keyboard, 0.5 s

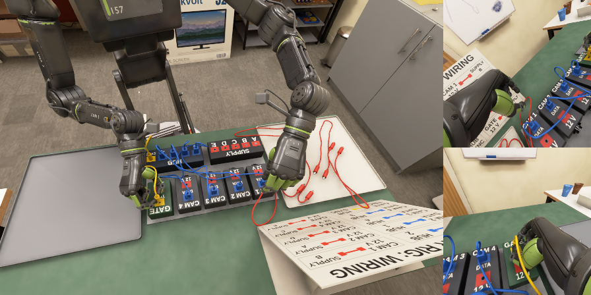R -147 554 198, 54 78 -32, -37 -12 -92, 3, tips 18 33 108, 18 55 110, 7 45 63, -10 43 55, -22 42 51. L 134 476 223, -21 97 -15, 21 20 96, 12, tips 15 -27 124, 15 -66 125, 6 -43 74, -10 -41 66, -21 -39 59. Base. Camera 625, 4 82 56, 100 -5 0

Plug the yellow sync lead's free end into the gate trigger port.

R> f2 x3 thumb 1 9 -5 index 2 -7 -6
